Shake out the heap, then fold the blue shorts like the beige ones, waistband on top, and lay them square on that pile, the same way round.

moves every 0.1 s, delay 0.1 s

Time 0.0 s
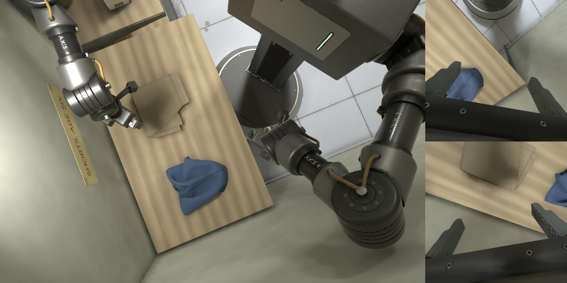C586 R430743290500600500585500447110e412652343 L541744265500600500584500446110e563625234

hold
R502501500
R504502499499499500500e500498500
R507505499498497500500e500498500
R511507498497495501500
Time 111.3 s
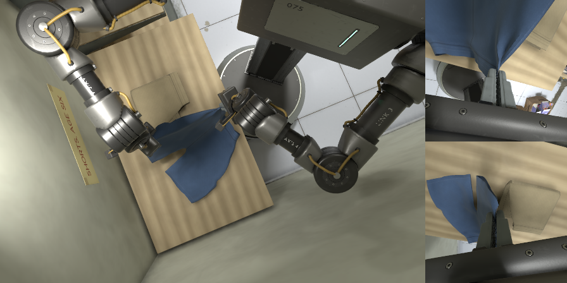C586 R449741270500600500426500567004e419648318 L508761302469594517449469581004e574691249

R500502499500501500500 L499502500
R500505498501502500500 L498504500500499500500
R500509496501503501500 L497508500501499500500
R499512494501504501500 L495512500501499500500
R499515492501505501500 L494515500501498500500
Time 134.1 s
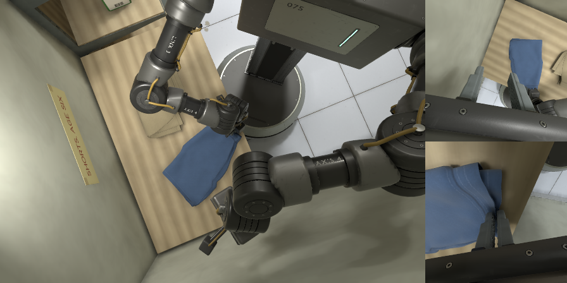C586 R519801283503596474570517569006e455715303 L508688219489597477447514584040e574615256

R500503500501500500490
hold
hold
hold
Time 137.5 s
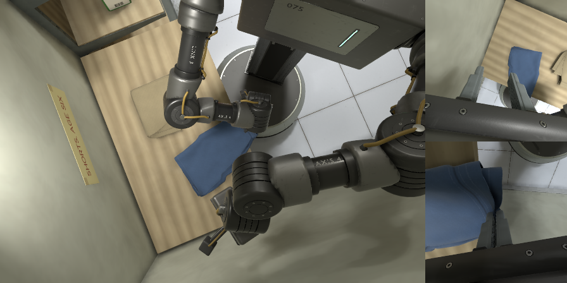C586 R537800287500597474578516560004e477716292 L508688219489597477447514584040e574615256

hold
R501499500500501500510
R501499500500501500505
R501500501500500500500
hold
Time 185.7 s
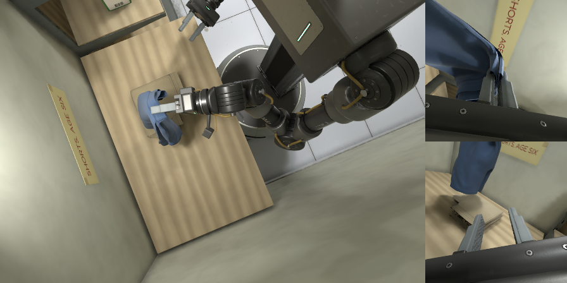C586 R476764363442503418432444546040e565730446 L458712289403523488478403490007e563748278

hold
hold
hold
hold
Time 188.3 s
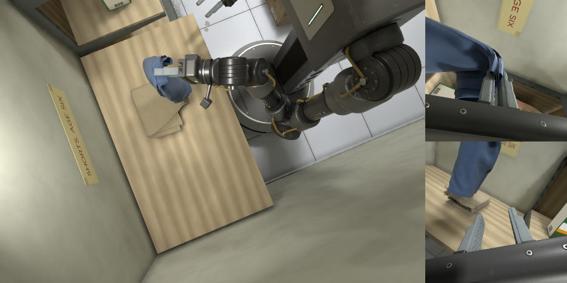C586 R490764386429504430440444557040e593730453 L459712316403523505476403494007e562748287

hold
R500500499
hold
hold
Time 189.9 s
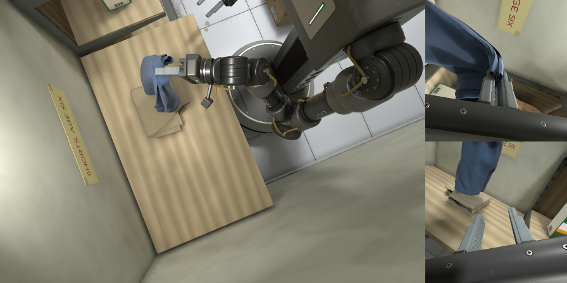C586 R491763386429503430440444557040e593730453 L460712316403523505476403494007e562748287

hold
hold
hold
hold
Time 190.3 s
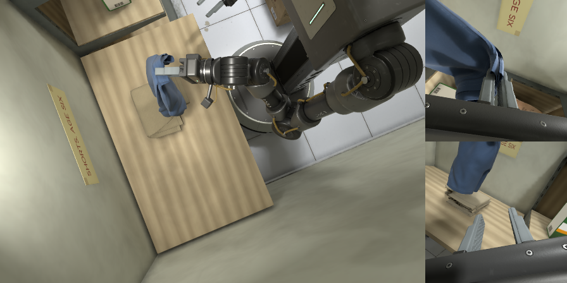C586 R491763386429503430440444557040e593730453 L460712316403523505476403494007e562748287

hold
hold
hold
hold
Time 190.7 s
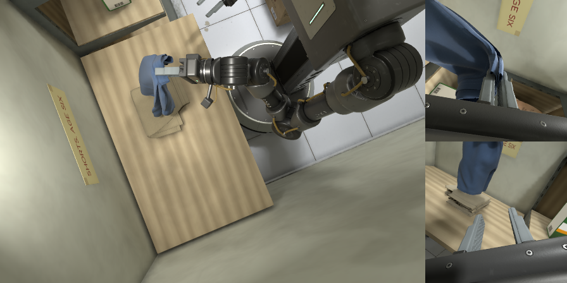C586 R491763386429503430440444557040e593730453 L460712316403523505476403494007e562748287

hold
hold
hold
hold
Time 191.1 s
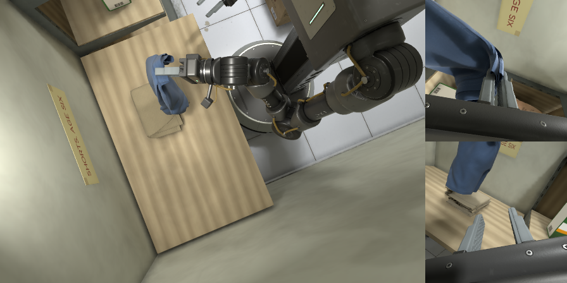C586 R491763386429503430440444557040e593730453 L460712316403523505476403494007e562748287

hold
hold
hold
hold
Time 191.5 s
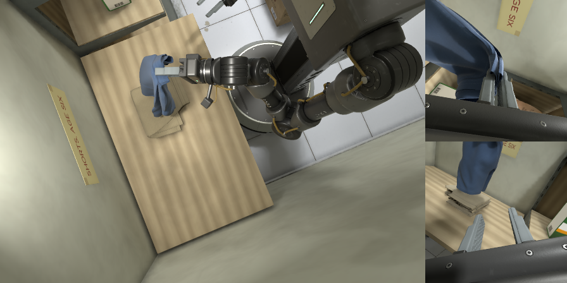C586 R491763386429503430440444557040e593730453 L460712316403523505476403494007e562748287

hold
hold
hold
hold
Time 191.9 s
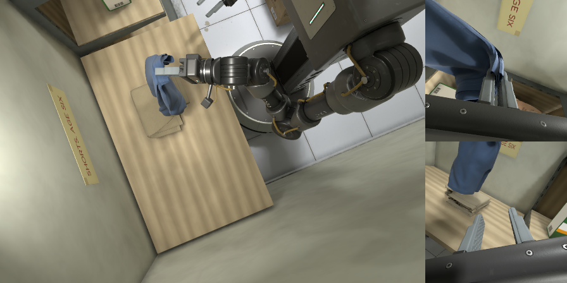C586 R491763386429503430440444557040e593730453 L460712316403523505476403494007e562748287

hold
hold
hold
hold
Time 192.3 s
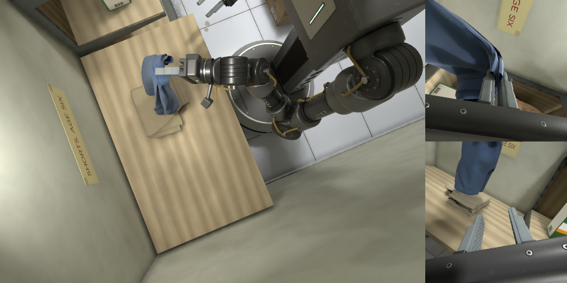C586 R491763386429503430440444557040e593730453 L460712316403523505476403494007e562748287

hold
hold
hold
hold
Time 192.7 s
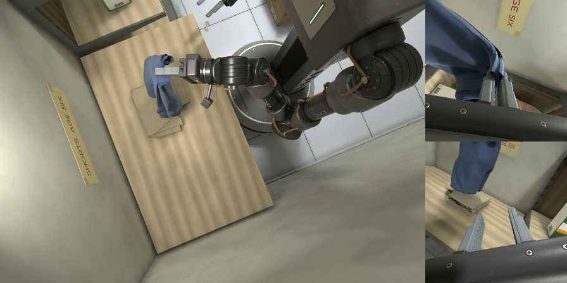C586 R491763386429503430440444557040e593730453 L460712316403523505476403494007e562748287

hold
hold
hold
hold
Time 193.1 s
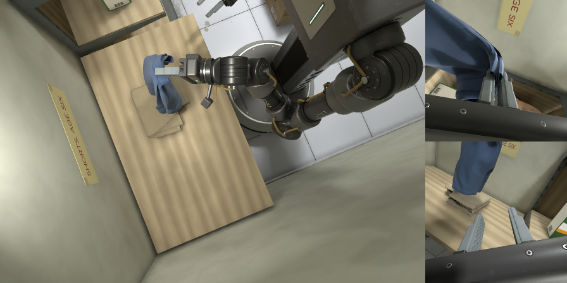C586 R491763386429503430440444557040e593730453 L460712316403523505476403494007e562748287

hold
hold
hold
hold
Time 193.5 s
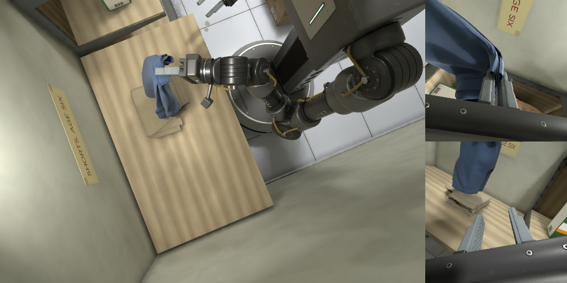C586 R491763386429503430440444557040e593730453 L460712316403523505476403494007e562748287

hold
hold
hold
hold
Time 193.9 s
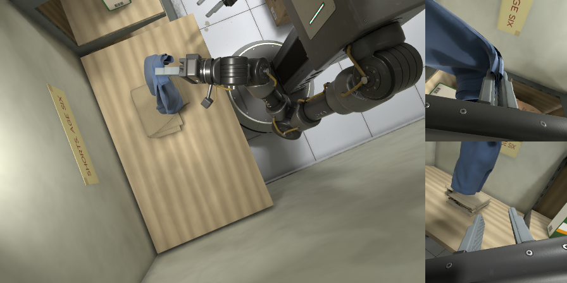C586 R491763386429503430440444557040e593730453 L460712316403523505476403494007e562748287

hold
hold
hold
hold
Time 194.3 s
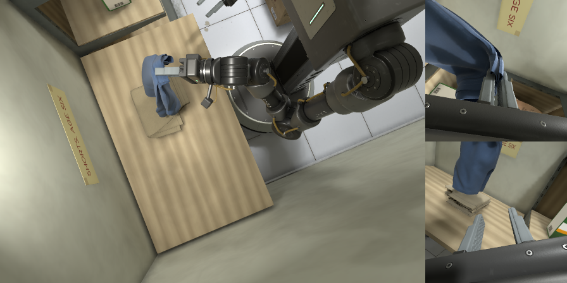C586 R491763386429503430440444557040e593730453 L460712316403523505476403494007e562748287

hold
hold
hold
hold
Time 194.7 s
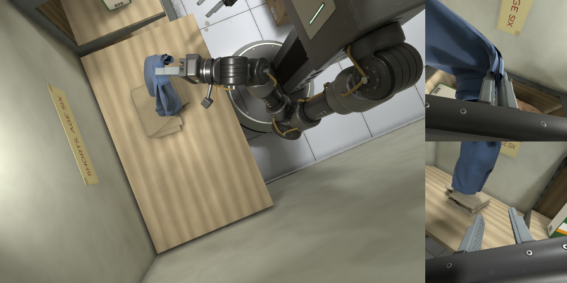C586 R491763386429503430440444557040e593730453 L460712316403523505476403494007e562748287

hold
hold
hold
hold
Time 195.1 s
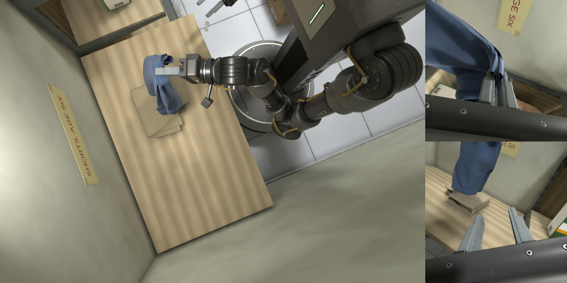C586 R491763386429503430440444557040e593730453 L460712316403523505476403494007e562748287

hold
hold
hold
hold
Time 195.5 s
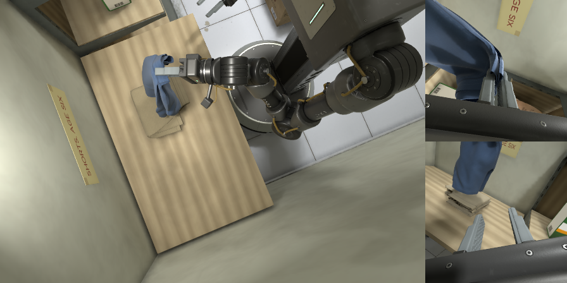C586 R491763386429503430440444557040e593730453 L460712316403523505476403494007e562748287

hold
hold
hold
hold
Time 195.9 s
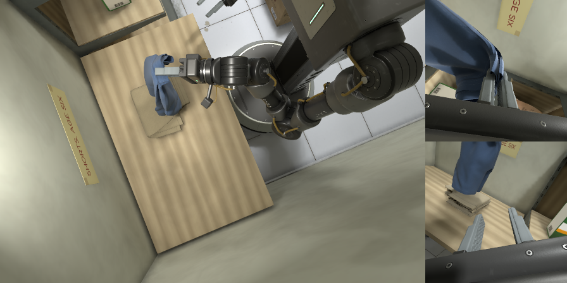C586 R491763386429503430440444557040e593730453 L460712316403523505476403494007e562748287

hold
hold
hold
hold
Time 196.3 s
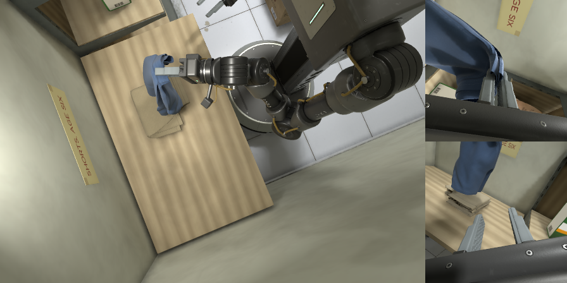C586 R491763386429503430440444557040e593730453 L460712316403523505476403494007e562748287

hold
hold
hold
hold
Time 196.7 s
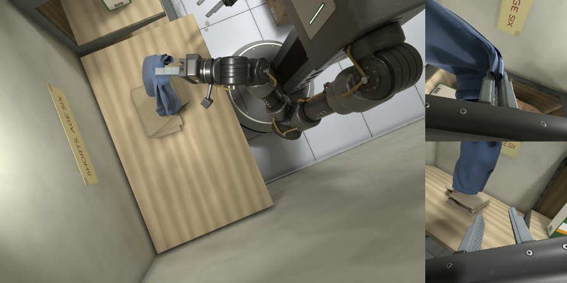C586 R491763386429503430440444557040e593730453 L460712316403523505476403494007e562748287

hold
hold
hold
hold
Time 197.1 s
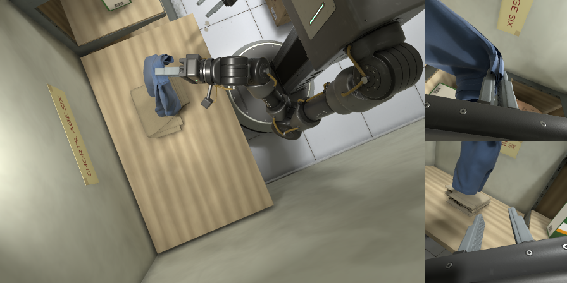C586 R491763386429503430440444557040e593730453 L460712316403523505476403494007e562748287

hold
hold
hold
hold
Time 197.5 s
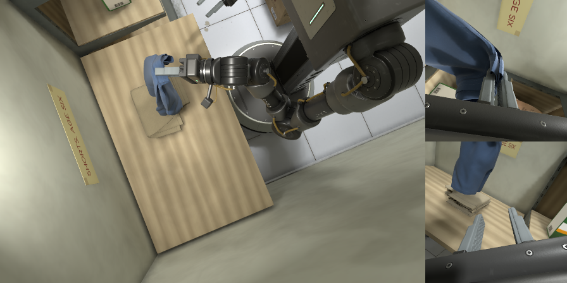C586 R491763386429503430440444557040e593730453 L460712316403523505476403494007e562748287

hold
hold
hold
hold
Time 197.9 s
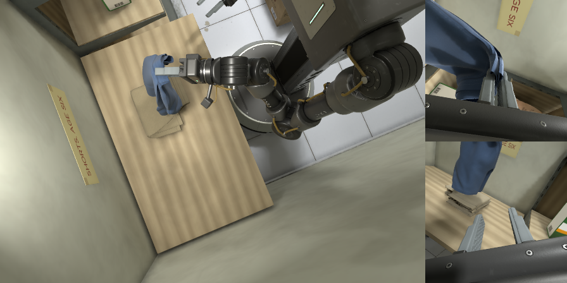C586 R491763386429503430440444557040e593730453 L460712316403523505476403494007e562748287

hold
hold
hold
L501500500
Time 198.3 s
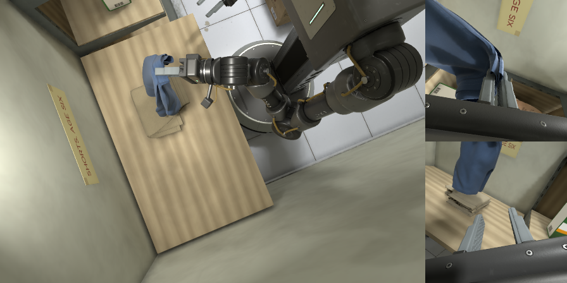C586 R491763386429503430440444557040e593730453 L460712316403523505476403494007e562748287

L503500501
L506500502
L508500503500499501500
L509500504
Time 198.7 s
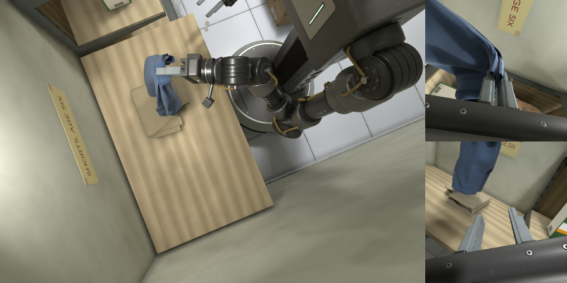C586 R491763386429503430440444557040e593730453 L462712317403523505477403494007e564750291

L510501505500499500500
L511501505500498500500
L512502504499498501500
L513502504499498501500
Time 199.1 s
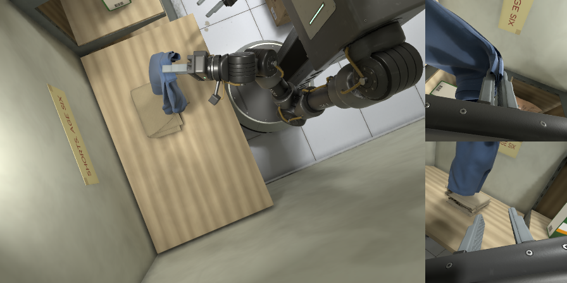C586 R491763386429503430440444557040e593730453 L466712319403523503477403493007e570752303

L513502504500498501500
L512502504500498501500
L511502504500498501500
L509503503500498501500
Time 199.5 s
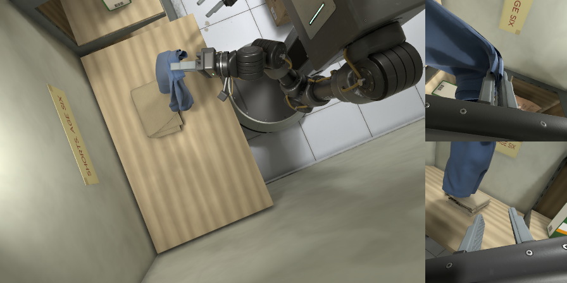C586 R491763386429503430440444557040e593730453 L472713320402521500479402493007e577752313

L508503503500498501500e510500509
L506502502500498501500e508500507
L503502501499498501500e506500505
L500504499500498500500
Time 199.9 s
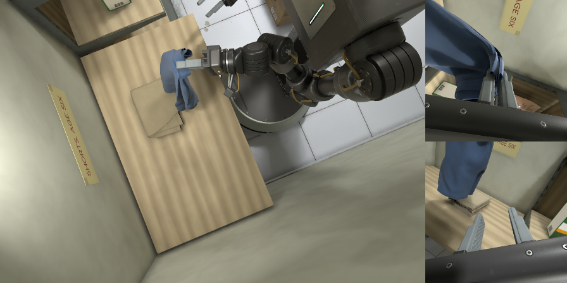C586 R491763386429503430440444557040e593730453 L475714322402520497480402493007e581752316

L497506499501499498500
L494507497501499497500
L491508496501500497500
L489509496501500497500
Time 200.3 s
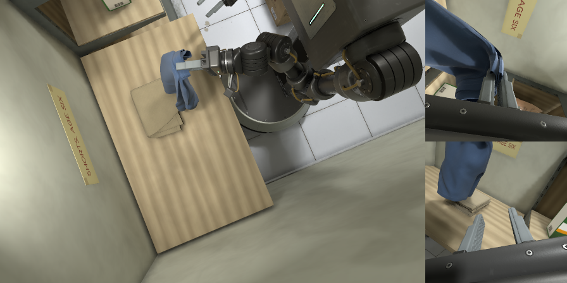C586 R491763386429503430440444557040e593730453 L473717321403523496477403491007e579752315

L488509495501499496500
L488509494502499496500
L487510495502500496500
L486510494501500497500
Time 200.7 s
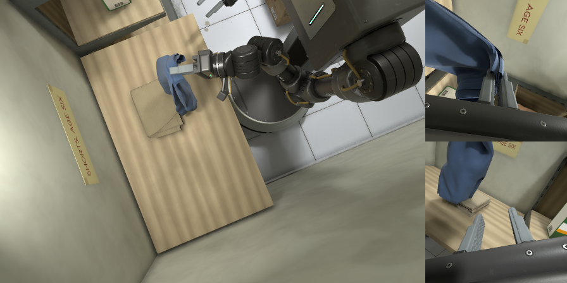C586 R491763386429503430440444557040e593730453 L468721319404528496472405489007e574752311

L486510493501500497500
L485510493502499496500
L484510493501499496500
L482510494501500496500
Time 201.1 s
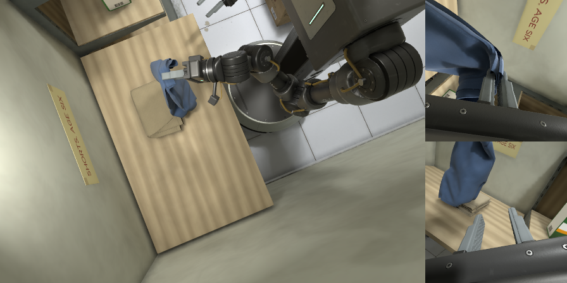C586 R491763386429503430440444557040e593730453 L461726316406533495467406487007e568751305

L482510493501500497500
L481510491502500497500
L481511491502500496500
L481510492502500496500
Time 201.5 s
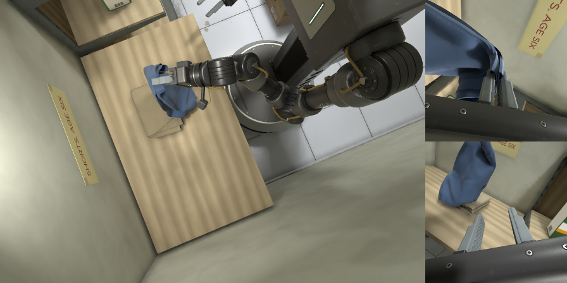C586 R491763386429503430440444557040e593730453 L453730312408538496462409485007e563750297

L480510492501500497500
L481510492501500497500
L482510493501500497500
L482510493501500497500
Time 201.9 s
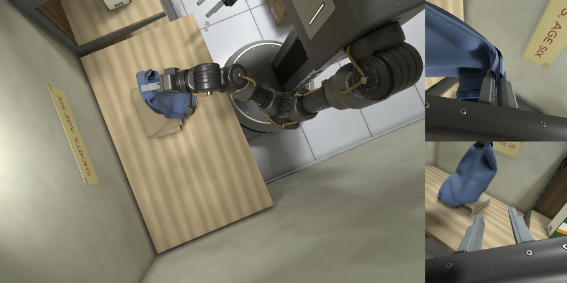C586 R491763386429503430440444557040e593730453 L444735309410544496458411483007e558748295

L482510493502500497500
L483510493
L483510493501500498500
L483511493501500498500
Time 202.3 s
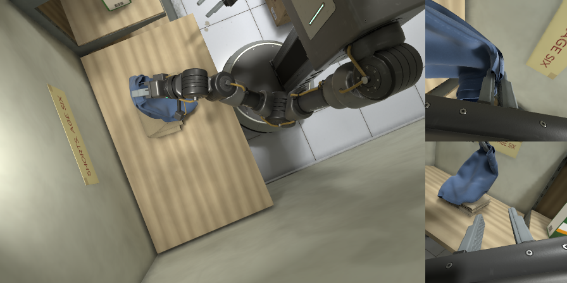C586 R491763386429503430440444557040e593730453 L437740306412547497454413481007e554746296

L482511492501500498500
L481512492501500497500
L481512492501500497500
L482511493501500498500
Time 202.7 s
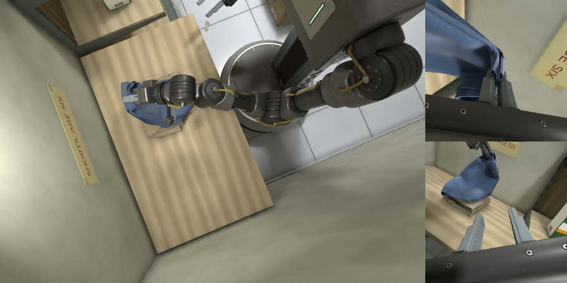C586 R491763386429503430440444557040e593730453 L428745302414551498451415480007e548743296

L483511493501500498500
L485510493
L486509494501500499500
L488508495501500498500
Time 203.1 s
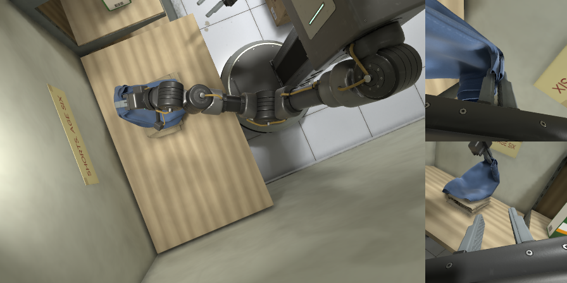C586 R491763386429503430440444557040e593730453 L421750299415553498449417479007e542740296

L490506496
L493504497
L496503498
hold
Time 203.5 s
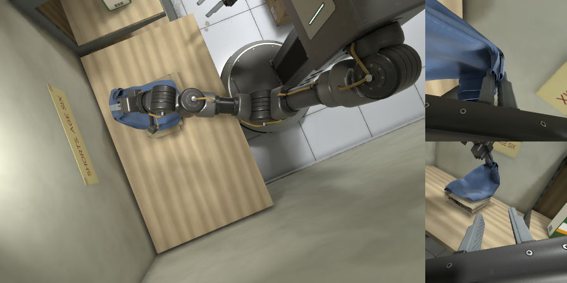C586 R490763386429503430440444557040e593730453 L417753298416554499447418478007e539739296

hold
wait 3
L499500499
L498501499500500499500
L496502498
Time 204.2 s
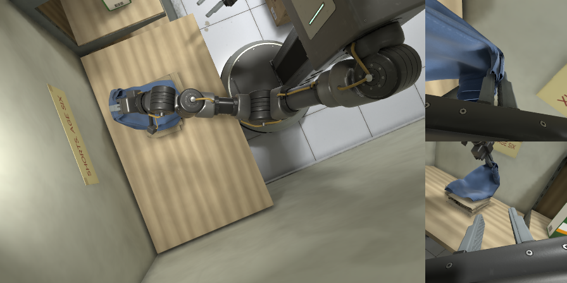C586 R491763386429503430440444557040e593730453 L417753297416554499447418478007e539738296

L494503498
L493503497501500499500
L493504497
L492505497
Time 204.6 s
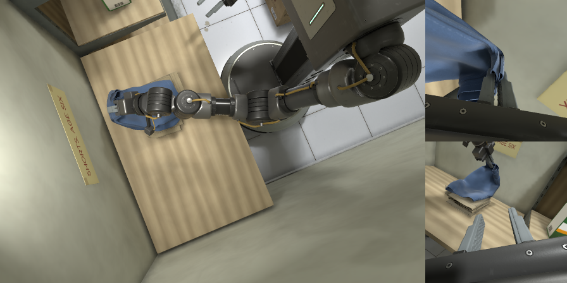C586 R491763386429503430440444557040e593730453 L414754296417556499446419478007e536736295

L491506496500500499500
L491505496
L491505497501500499500
L491505497501500499500
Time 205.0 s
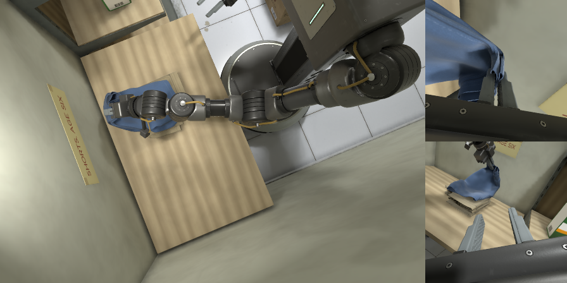C586 R491763386429503430440444557040e593730453 L410757295418557499445420477007e532733295

L492505497
L493504497500500499500
L495503497
L496502498
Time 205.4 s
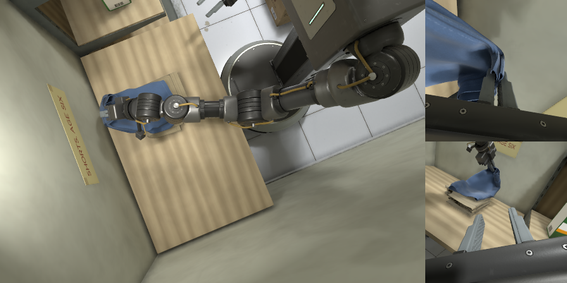C586 R491763386429503430440444557040e593730453 L407759294419558500444421477007e529731294

L497501498
hold
hold
hold
